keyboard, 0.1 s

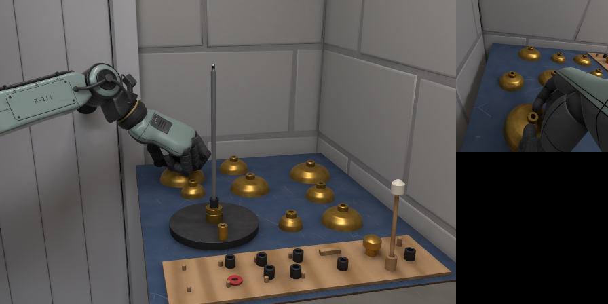R -100 376 1001, 10 91 41, 97 0 -25, 14, tips 22 33 129, 23 80 131, 8 52 89, -13 48 80. Base. Camera 400, 0 32 95, 100 0 0

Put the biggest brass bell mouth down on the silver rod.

-
